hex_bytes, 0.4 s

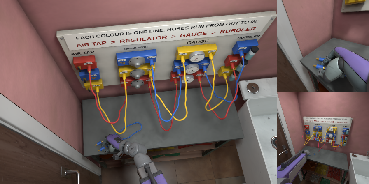R -178 1264 230, -56 78 -28, -45 0 89, 0, tips 16 38 120, 16 62 122, 7 32 78, -8 29 70, -16 30 61. Base. Camera 1277, 0 92 40, 100 0 0

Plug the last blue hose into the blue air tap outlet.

8B587F77F76F9199D5FFF8008008008008008008017F97D18027F87D17F58077E7800800800
